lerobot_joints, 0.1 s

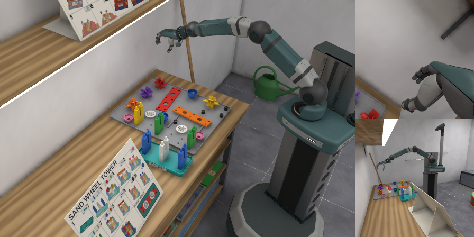R joints 77 53 61 10 -2, 254 -785 290, 6 -33 -94, 24 -91 34, 59, tips 15 10 125, 21 84 126, 4 84 126. Torso joints 674. Base. Camera 1335 611 1332, -49 -57 -66, -78 63 3
{"j1.pos": 77.1, "j2.pos": 52.5, "j3.pos": 60.8, "j4.pos": 9.9, "j5.pos": -1.8, "grip.pos": 62, "thumb_x.pos": 14.8, "thumb_y.pos": 10.1, "thumb_z.pos": 124.7, "index_x.pos": 21.3, "index_y.pos": 84.4, "index_z.pos": 126.0, "middle_x.pos": 4.3, "middle_y.pos": 84.1, "middle_z.pos": 125.6, "t1.pos": 674.1, "forward.pos": 0.0, "left.pos": 0.0, "turn_left.pos": 0.0}

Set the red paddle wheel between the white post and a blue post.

{"j1.pos": 77.0, "j2.pos": 56.7, "j3.pos": 61.1, "j4.pos": 5.4, "j5.pos": -1.8, "grip.pos": 73, "thumb_x.pos": 14.9, "thumb_y.pos": 4.1, "thumb_z.pos": 124.4, "index_x.pos": 21.3, "index_y.pos": 89.4, "index_z.pos": 125.8, "middle_x.pos": 4.4, "middle_y.pos": 89.9, "middle_z.pos": 125.6, "t1.pos": 674.1, "forward.pos": 0.0, "left.pos": 0.0, "turn_left.pos": 0.0}
